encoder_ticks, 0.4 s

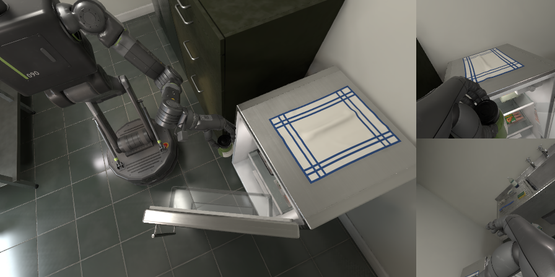R joints 73 47 -24 128 -112 65 -58, 414 -92 1370, 19 98 -6, 98 -20 -7, 96, tips 15 -12 123, 21 106 124, 4 106 125, -13 107 122, -28 104 102. L joints 25 29 -5 103 -20 -98 88, 512 473 945, 44 20 -88, -1 -98 -22, 41, tips 15 -19 124, 21 -75 126, 3 -75 126, -12 -69 122, -28 -71 109. Torso joints 318. Camera 765 356 1587, -41 10 -91, 39 92 -8
2882,2588,1772,3506,775,2787,1391,96,15,-12,123,21,106,124,4,106,125,-13,107,122,-28,104,102,2330,2376,1993,3218,1820,933,3044,41,15,-19,124,21,-75,126,3,-75,126,-12,-69,122,-28,-71,109,318

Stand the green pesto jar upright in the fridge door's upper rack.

2881,2589,1773,3506,775,2787,1391,96,15,-12,123,21,106,124,4,106,125,-13,107,122,-28,104,102,2331,2292,1880,3199,1768,969,3078,26,19,-55,112,20,-53,120,5,-63,122,-12,-69,122,-28,-71,109,318
